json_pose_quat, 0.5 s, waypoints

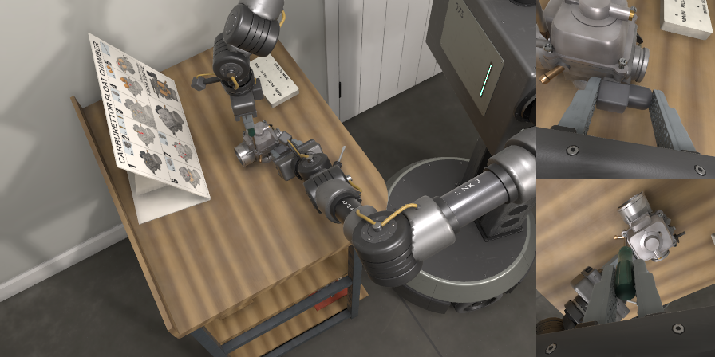R 594 -89 995, 0 0 -100, -9 -100 0, 18. L 523 -86 834, 20 -79 -58, -97 -24 0, 50. Base. Camera 623 654 1989, -3 -50 -86, -96 26 -12
{"right": {"position": [0.594, -0.089, 0.995], "rotation": [0.002, -0.999, 0.044, 0.001], "gripper": 0.018}, "left": {"position": [0.523, -0.086, 0.834], "rotation": [0.284, 0.699, -0.547, 0.362], "gripper": 0.050}, "base": [0.000, 0.000, 0.000]}

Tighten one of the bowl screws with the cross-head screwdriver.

{"right": {"rotation": [0.001, -0.852, -0.524, 0.001], "gripper": 0.001}, "left": {"position": [0.524, -0.086, 0.834], "rotation": [0.288, 0.695, -0.549, 0.364], "gripper": 0.041}, "base": [0.000, 0.000, -0.001]}
